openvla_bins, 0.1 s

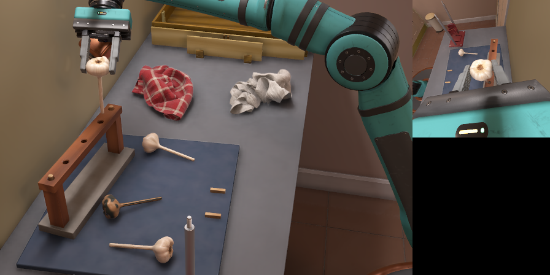R -215 -141 1114, -5 95 -31, -100 -5 0, 46. Camera 822, 0 -81 -59

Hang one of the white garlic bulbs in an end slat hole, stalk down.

127 129 129 128 130 127 100
